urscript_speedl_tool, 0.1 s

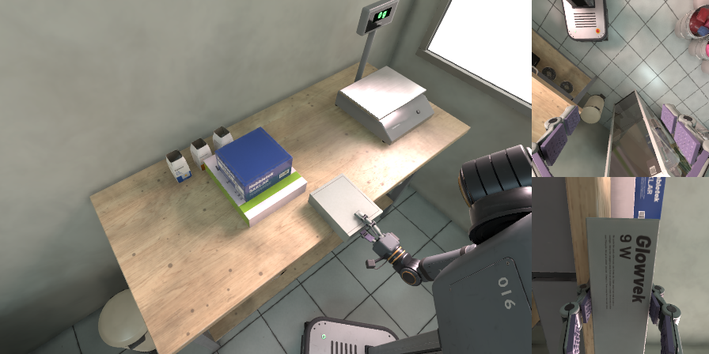R 316 893 443, -63 0 78, 0 -100 0, 58. L -41 488 -252, 0 100 0, -15 0 -99, 106. Camera 922, 0 82 57, 100 0 0

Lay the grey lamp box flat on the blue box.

speedl(in_tool([0.002, 0.078, 0.022, 0.00, 0.00, 0.00]), a=5) # right
rq_move(138) # right
speedl(in_tool([0.000, 0.000, 0.000, 0.00, 0.00, 0.00]), a=5) # left
rq_move(0) # left
